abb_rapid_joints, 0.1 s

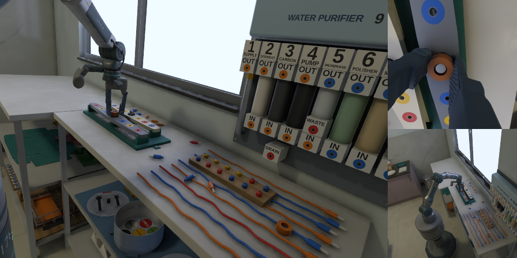R joints -46 39 88 0 53 -37, 454 442 909, 0 -1 -100, -99 11 0, 30. Torso joints 134. Base. Camera 292 -493 1197, 50 80 -33, 87 -48 15
MoveAbsJ [-46.3,39.0,87.6,-0.2,53.5,-37.5], vmax, fine, tool0;
g_MoveTo 30.3;
Set_torso [134.3];
Set_base [0.0,0.0,0.0];

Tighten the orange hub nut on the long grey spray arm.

MoveAbsJ [-46.3,39.7,86.2,0.3,53.9,-11.2], vmax, fine, tool0;
g_MoveTo 24.9;
